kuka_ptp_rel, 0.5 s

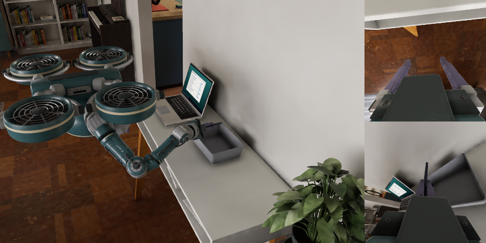R joints 31 50 -11 99 73 -45 42, 517 -239 939, 84 46 -28, 4 -58 -82, 5. L joints -3 69 -18 132 60 -89 46, 211 278 701, 0 0 -100, 0 -100 0, 80. Torso joints 418. Camera -89 -1411 1763, 31 79 -52, 93 -37 -1

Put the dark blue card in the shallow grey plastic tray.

R: PTP_REL {A1 29.63, A2 -13.77, A3 -16.55, A4 -28.64, A5 -0.99, A6 -18.66, A7 -14.50}
R: GRIP(0.4)
L: PTP_REL {A1 -0.17, A2 0.10, A3 0.05, A4 0.09, A5 0.00, A6 0.10, A7 0.07}
